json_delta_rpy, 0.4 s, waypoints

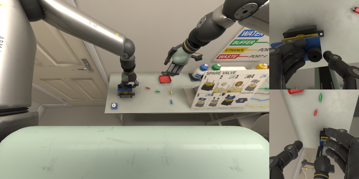R 467 -177 314, 20 24 -95, -98 3 -19, 44, tips 0 -32 145, 23 30 146, 0 30 146, -23 30 146. L 463 32 137, 0 0 -100, -23 -97 0, 35, tips 0 27 145, 23 -24 147, 0 -26 146, -23 -24 147. Base. Head 0 60. Camera 122 -2 679, 50 0 -87, 0 -100 0

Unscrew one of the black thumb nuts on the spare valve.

{"right": {"position": {"x": 0.5, "y": 0.7, "z": 0.0}, "rotation": {"roll": 0.1, "pitch": -0.4, "yaw": 0.4}, "grip": 0.36, "thumb": {"thumb_x": 0.0, "thumb_y": -0.5, "thumb_z": 0.1}, "index": {"index_x": 0.0, "index_y": 0.4, "index_z": 0.1}, "middle": {"middle_x": 0.0, "middle_y": 0.4, "middle_z": 0.1}, "ring": {"ring_x": 0.0, "ring_y": 0.4, "ring_z": 0.1}}, "left": {"position": {"x": -0.3, "y": -0.2, "z": -0.1}, "rotation": {"roll": -0.2, "pitch": 0.5, "yaw": -50.6}, "grip": 0.22, "thumb": {"thumb_x": 0.0, "thumb_y": -4.0, "thumb_z": 0.0}, "index": {"index_x": 0.0, "index_y": 4.0, "index_z": 0.0}, "middle": {"middle_x": 0.0, "middle_y": 4.0, "middle_z": 0.0}, "ring": {"ring_x": 0.0, "ring_y": 4.0, "ring_z": 0.0}}, "base": {"forward": 0.2, "left": -0.3, "turn_left": 0.0}, "head": {"pan": -0.1, "tilt": -0.2}}
